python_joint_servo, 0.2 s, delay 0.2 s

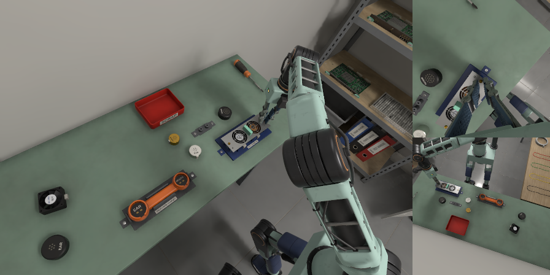R joints -13 50 -73 89 -131 -77 -19, 486 -269 56, 1 0 -100, -71 -70 0, 14. Torso joints 253. Base. Camera 366 335 722, 27 -47 -84, -71 -68 15
arm.servo_j([-0.234, 0.876, -1.270, 1.556, -2.285, -1.345, -0.334])
arm.gripper.move(0.014)
torso.move(0.253)
base.move(0.000, 0.000, 0.000)

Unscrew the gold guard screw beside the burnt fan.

arm.servo_j([-0.191, 0.817, -1.173, 1.549, -2.365, -1.298, -0.841])
arm.gripper.move(0.000)
